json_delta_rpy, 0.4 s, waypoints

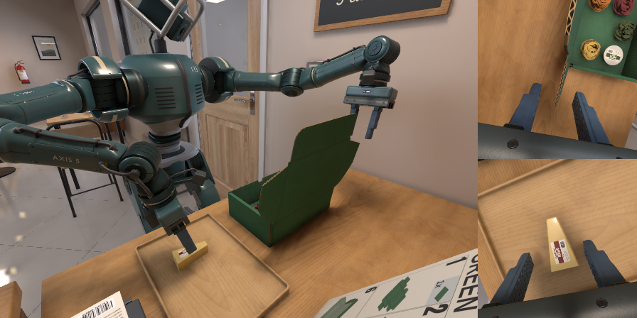R 428 -226 874, 7 26 -96, 97 -26 0, 64. L 622 234 1051, -1 -23 -97, -99 13 -2, 41. Base. Camera 797 -419 1235, -64 65 -40, 72 69 -2

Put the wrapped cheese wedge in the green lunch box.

{"right": {"position": {"x": 0.7, "y": -0.9, "z": -35.9}, "rotation": {"roll": -0.3, "pitch": 0.2, "yaw": 1.8}, "grip": 0.44}, "left": {"position": {"x": 0.0, "y": -0.1, "z": 0.0}}}
